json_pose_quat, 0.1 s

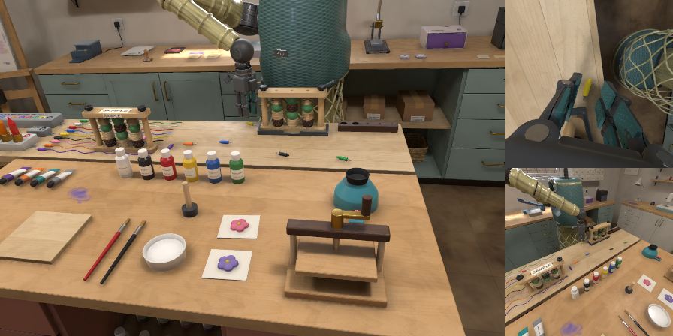R 517 -14 900, 0 0 -100, -98 20 0, 34. Base. Camera 1735 662 1467, -75 -42 -51, -44 89 -7
{"arm": {"position": [0.517, -0.014, 0.900], "rotation": [0.002, 0.631, -0.776, -0.001], "gripper": 0.034}, "base": [0.000, 0.000, 0.000]}

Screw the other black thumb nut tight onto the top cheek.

{"arm": {"position": [0.517, -0.015, 0.895], "rotation": [0.001, 0.630, -0.776, -0.001]}}
